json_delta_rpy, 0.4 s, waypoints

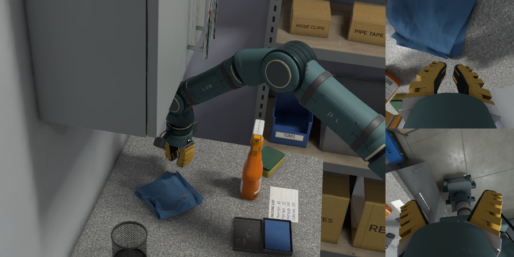R 459 75 248, 0 0 -100, 0 -100 0, 87. L 274 757 62, 0 0 -100, 44 90 0, 15. Camera -905 384 1058, 78 22 -59, 31 -95 5

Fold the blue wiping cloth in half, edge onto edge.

{"right": {"position": {"x": -0.1, "y": 0.1, "z": 0.0}}, "left": {"position": {"x": -5.1, "y": -3.9, "z": -2.5}, "rotation": {"roll": 0.1, "pitch": 0.2, "yaw": 25.3}, "grip": 0.15}}
